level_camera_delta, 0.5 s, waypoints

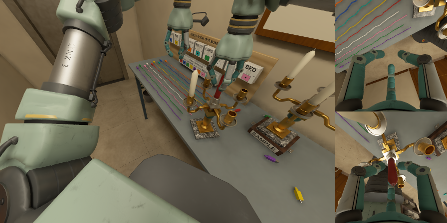R 187 221 338, 3 100 -2, 71 -4 -70, 33, tips 0 -24 146, 22 13 146, -21 13 146. L 44 187 519, -3 100 -1, 50 1 -86, 36, tips 0 26 147, 22 -13 146, -22 -13 147. Base. Camera 498, 0 73 68, 100 0 0

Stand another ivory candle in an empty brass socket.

R501474499500500500501t500499500i500500500m499501500 L500500500501500500501t500499500i499501500m501500500 B500500500
